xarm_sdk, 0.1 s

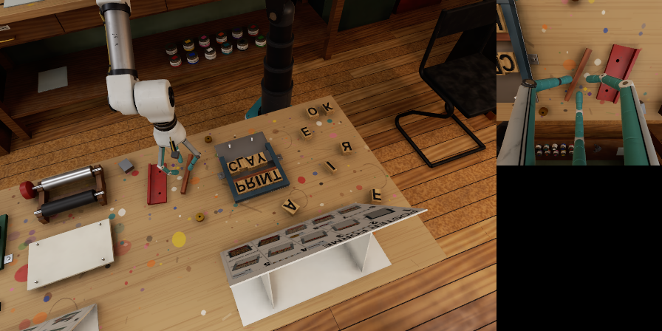R 87 -757 49, 0 0 -100, -92 -39 0, 33, tips 0 -23 199, 20 11 199, -20 12 199. Base. Camera 559 -1060 839, -32 44 -84, 83 55 -3
arm.set_servo_cartesian([86.8, -757.0, 48.6, 179.9, -0.1, -66.9])
arm.set_gripper_position(161)
arm.move_thumb(0.0, -23.3, 199.4)
arm.move_index(19.9, 11.4, 199.3)
arm.move_middle(-19.7, 11.5, 199.4)
base.move(0.0, 0.0, 0.0)

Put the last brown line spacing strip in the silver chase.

arm.set_servo_cartesian([87.1, -756.5, 49.1, 179.9, -0.1, -65.8])
arm.set_gripper_position(164)
arm.move_thumb(0.0, -23.5, 199.4)
arm.move_index(20.1, 11.6, 199.4)
arm.move_middle(-20.0, 11.7, 199.5)
base.move(0.1, -0.1, 0.0)
